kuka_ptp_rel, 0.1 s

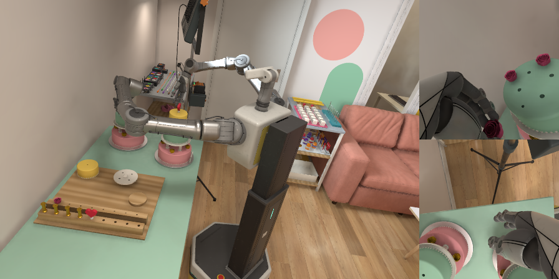R joints 110 40 -117 65 -23 56 -66, 734 25 341, 8 91 -41, -4 -41 -91, 45, tips 26 88 116, 35 145 115, 6 155 121, -23 146 116. L joints 69 69 -53 81 -114 68 -142, 742 367 275, 4 0 -100, -99 -16 -4, 22, tips 15 -30 134, 26 -67 135, 7 -68 135, -11 -46 60. Torso joints 728. Base. Camera -584 1141 1027, 55 -67 -50, -71 -69 15

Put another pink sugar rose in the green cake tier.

R: GRIP(45.0)
L: PTP_REL {A1 1.32, A2 -2.67, A3 -0.20, A4 -3.22, A5 0.16, A6 -0.40, A7 -2.40}
L: GRIP(7.0)
